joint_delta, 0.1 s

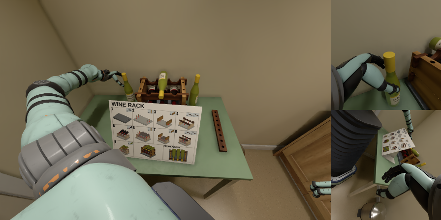R joints 46 70 -45 98 139 -87 -43, 417 -257 190, 0 1 -100, -12 99 1, 28, tips 13 19 104, 19 60 105, 5 59 106. L joints -5 85 -12 53 161 -42 -7, 388 716 186, 45 -44 -77, -74 -67 -6, 62, tips 13 -2 105, 20 -77 106, 6 -77 106. Torso joints 367. Base. Head 42 46. Camera 65 55 638, 50 46 -73, 67 -75 -2

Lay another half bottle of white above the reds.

R500500500499500500500501t500500500i500500500m499501500 L449447565508451559533500t500500500i500500500m500500500 B500500500 E500500
